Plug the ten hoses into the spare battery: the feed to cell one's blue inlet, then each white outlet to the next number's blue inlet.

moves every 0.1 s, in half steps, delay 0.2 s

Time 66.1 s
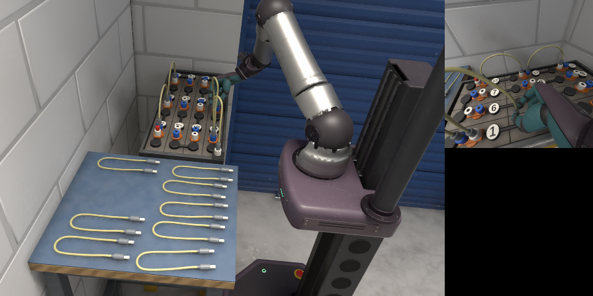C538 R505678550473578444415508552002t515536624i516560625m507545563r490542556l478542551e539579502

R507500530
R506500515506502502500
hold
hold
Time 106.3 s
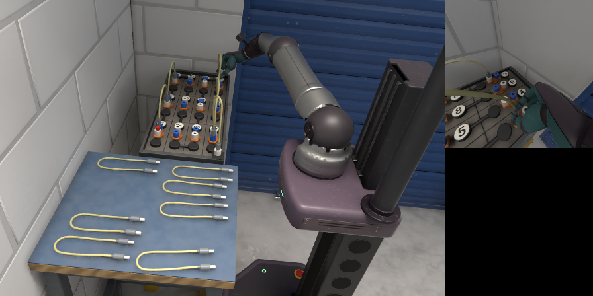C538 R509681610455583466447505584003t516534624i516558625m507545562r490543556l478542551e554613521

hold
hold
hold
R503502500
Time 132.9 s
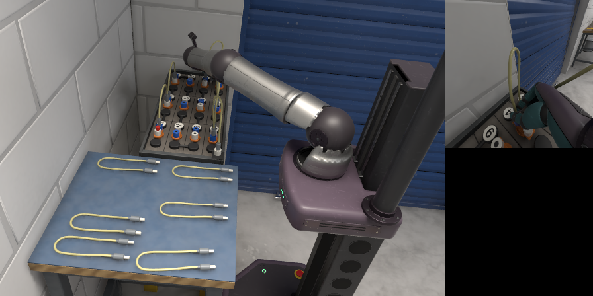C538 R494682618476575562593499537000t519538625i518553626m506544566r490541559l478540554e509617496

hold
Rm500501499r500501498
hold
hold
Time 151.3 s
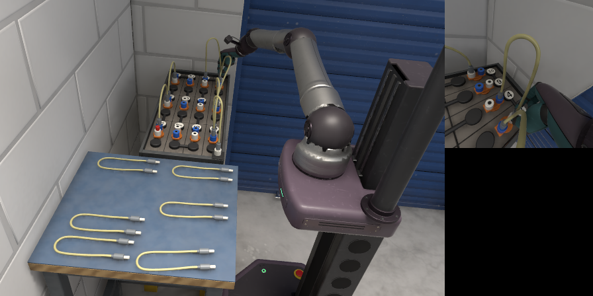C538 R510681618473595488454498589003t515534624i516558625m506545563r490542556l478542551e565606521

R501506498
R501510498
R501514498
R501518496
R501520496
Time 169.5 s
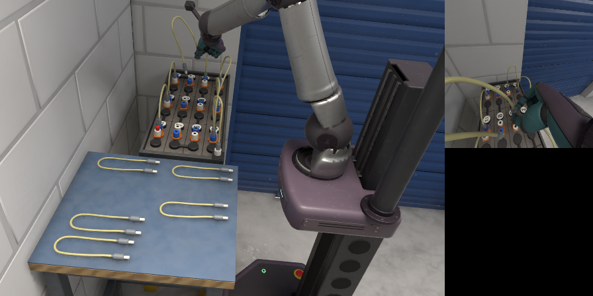C538 R488635556456584532559500581002t516535624i517558625m507545563r490543556l478542551e534548448

R516564668503506510500
R515576662502506507500
R513586655502506504500
R512598637
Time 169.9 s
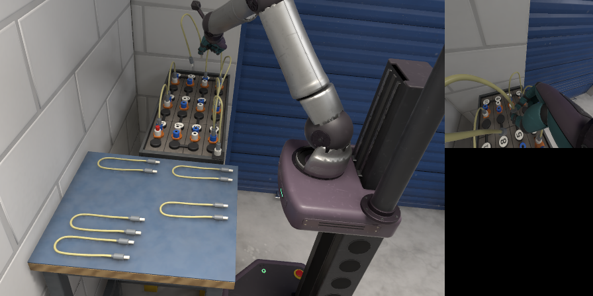C538 R490643582454582535562502578002t516535624i517558625m507545563r490543556l478542551e527557467

R511606618498502499500
R509614594498500496500
R506616572496498495500
R502610547498498493500e493592562
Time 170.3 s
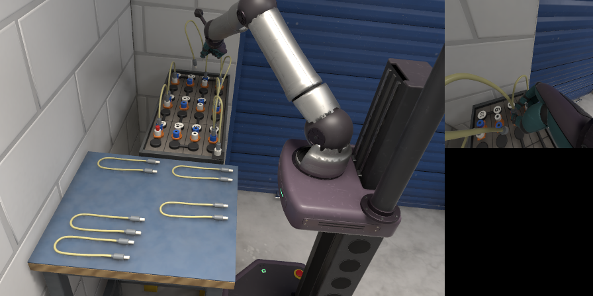C538 R492657603455582536564502577002t516535624i517558625m507545563r490543556l478542551e524572486

R501598528498496493500e492578544
R500576513e491558528
R502556504498498496500
R501532498
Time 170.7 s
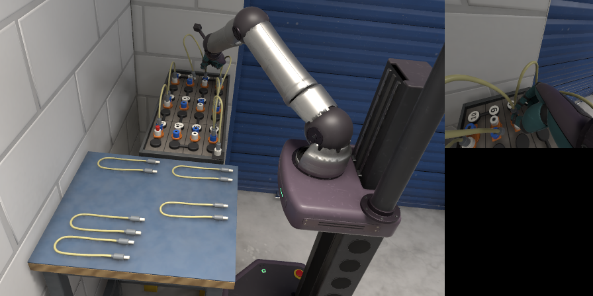C538 R492674611457584534563501578002t516535624i517558625m507545563r490543556l478542551e523586497

hold
hold
hold
R501500498
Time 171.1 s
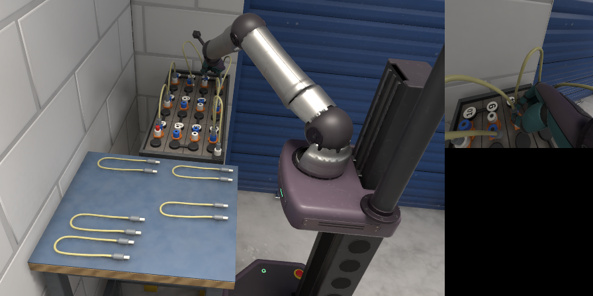C538 R492679612458585533563500578002t516535624i517558625m507545563r490543556l478542551e522591499

hold
hold
hold
hold
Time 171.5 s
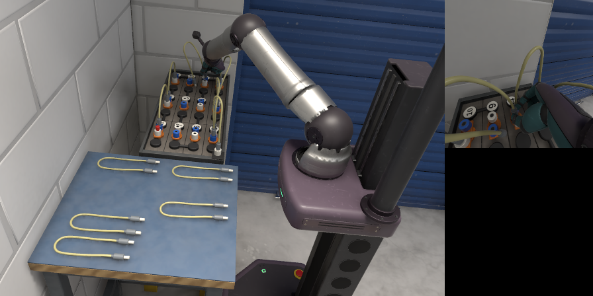C538 R492680612458585533563500578002t516535624i517558625m507545563r490543556l478542551e522592499

R502498497
R504500495500504500500
R508502493500508500500
R509506492499512502500
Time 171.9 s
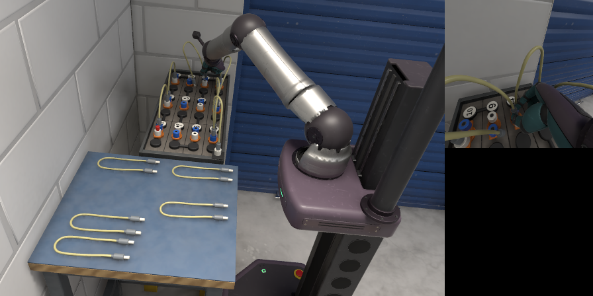C538 R492680612458585533563500578002t516535624i517558625m507545563r490543556l478542551e522592499

R510506490499512502500
hold
R505500494500506500500
R502498497
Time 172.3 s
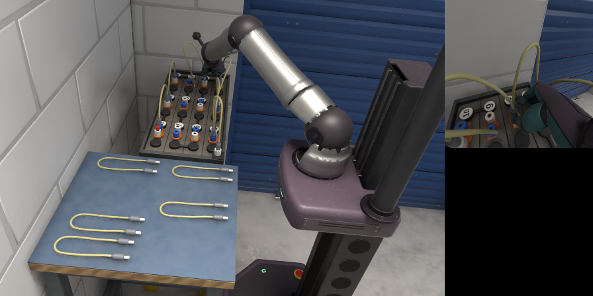C538 R493681611460585535566501575002t516535624i517558625m507545563r490543556l478542551e521592498

hold
Rt504517494i502484494
hold
hold
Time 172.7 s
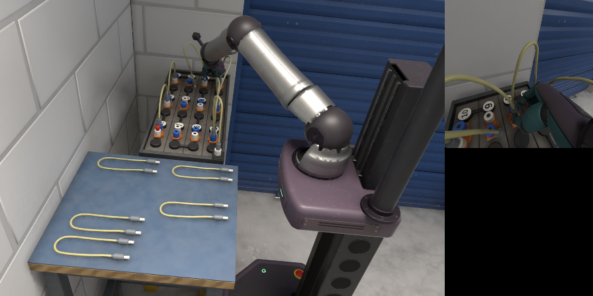C538 R494681610461585536568501573002t516535624i517558625m507545563r490543556l478542551e520593498

hold
R502498497
R502496494
hold
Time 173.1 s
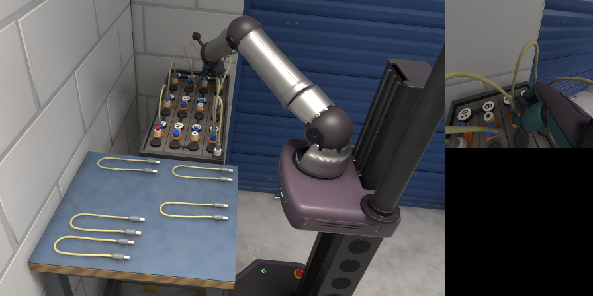C538 R494681611461585536568501573002t518535624i518558625m507545563r490543556l478542551e520593498

R501496496
hold
hold
R501502498
R502506497
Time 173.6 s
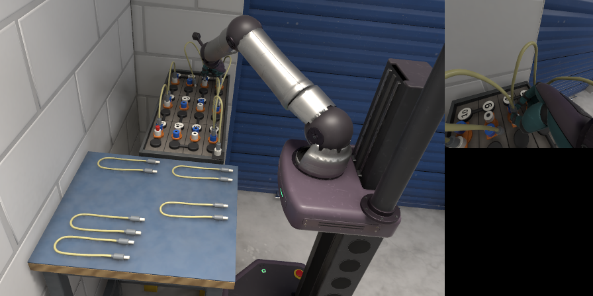C538 R494681610461585536568501573002t518535624i518558625m507545563r490543556l478542551e519593497

R502508497
R502508497
R506506495
R509504492
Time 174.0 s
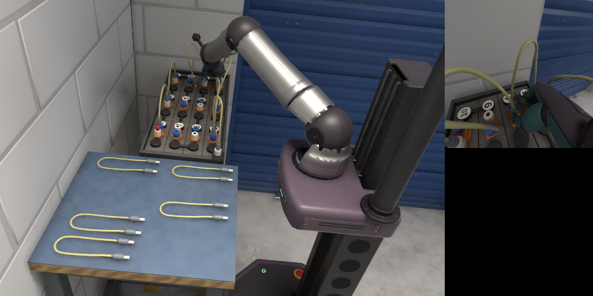C538 R494682610461585536568501573002t518535624i518558625m507545563r490543556l478542551e519593497

hold
hold
hold
hold
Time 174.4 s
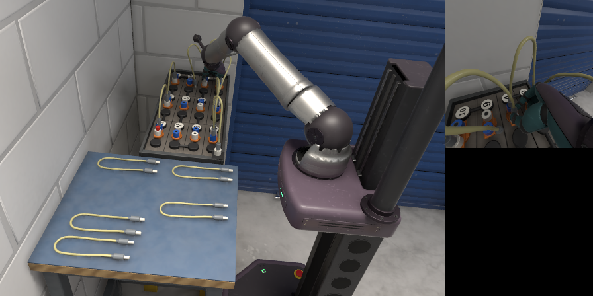C538 R494683609461585536568501573002t518535624i518558625m507545563r490543556l478542551e519593497

hold
Rt501517494i501483493
hold
hold
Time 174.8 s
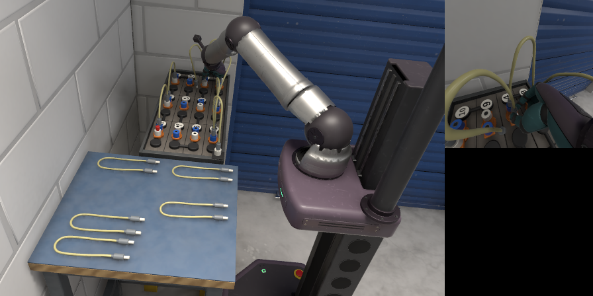C538 R495683609461585536568501573002t518535624i518558625m507545563r490543556l478542551e519593497

hold
hold
hold
R502502497
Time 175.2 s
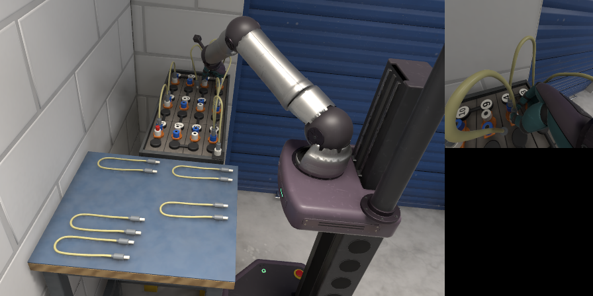C538 R495683609461585536568501573001t518535624i517558625m507545563r490543556l478542551e519593497

R501508496
R501512496
R501516496t500517494
R501518496
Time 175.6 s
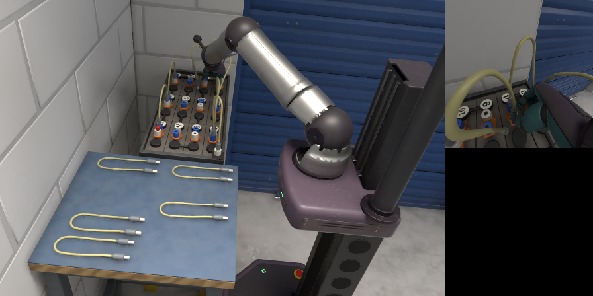C538 R495683609461585536568501573001t518535624i517558625m507545563r490543556l478542551e518593497

R501520496
R501518496
R501522496
hold
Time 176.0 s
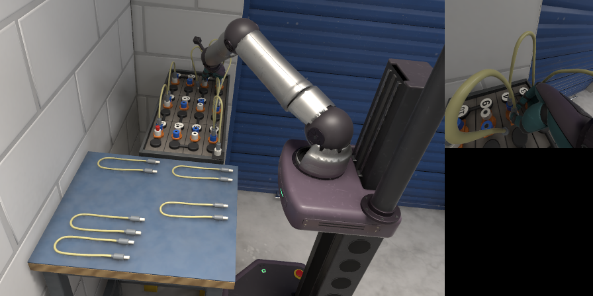C538 R495684609461585536568500573001t518535624i517558625m507545563r490543556l478542551e518594497

Rt498516494
hold
hold
Rt502507498i501492497
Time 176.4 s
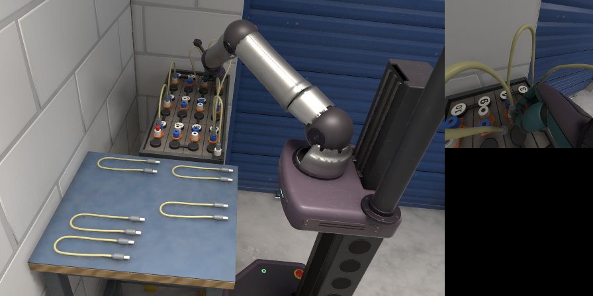C538 R495686609461585536568501573000t517537623i517555624m507545563r490543556l478542551e517596497

Rt501501500i500498499m500500501r500500501l500500501
Rt501499501i500499500m500500503r500499503l501499502
R494502501i500499500m500500502r500499502
R497498500t501496501i499501500m499501503r500500502
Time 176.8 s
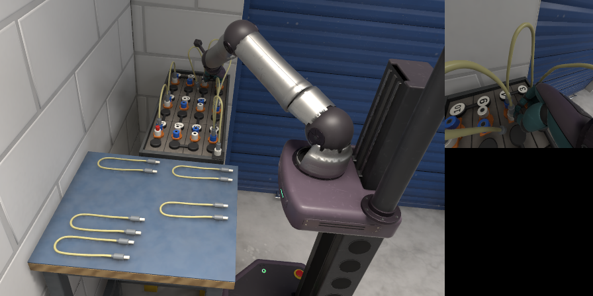C538 R496687609461585536569501573000t514541622i517553623m507545564r490542556l478542552e517596497

R500490500t501492502i499506501m499501504r500500502l500500503
R496476502t501489502i499509501m500500505r500499506l500499504
R492460504t501491502i499508502m500499504l500499503
R490452507501500498500t500495501i499505501m500500503r500499505
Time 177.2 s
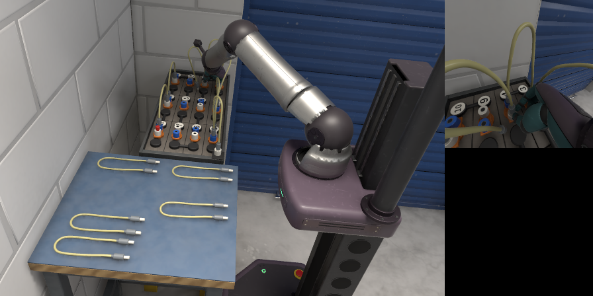C538 R495687609461585535568501573001t515536623i516558624m506545568r490542560l478541554e517595497

R490452507m500500502r500500502l500500502
Rm500500502r500500502
R496478502
Rt500501500
